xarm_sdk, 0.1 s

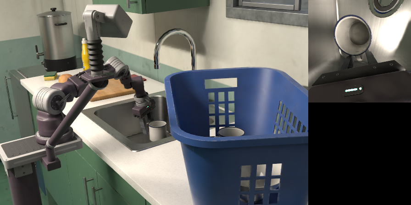R 638 291 38, 20 7 -98, -92 -34 -21, 40. Camera -213 -1277 793, 47 82 -33, 86 -51 -6
arm.set_servo_cartesian([638.4, 290.9, 37.7, -167.9, 0.1, -69.7])
arm.set_gripper_position(312)

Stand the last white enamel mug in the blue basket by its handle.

arm.set_servo_cartesian([638.1, 291.0, 37.4, -167.9, 0.1, -69.7])
arm.set_gripper_position(3)
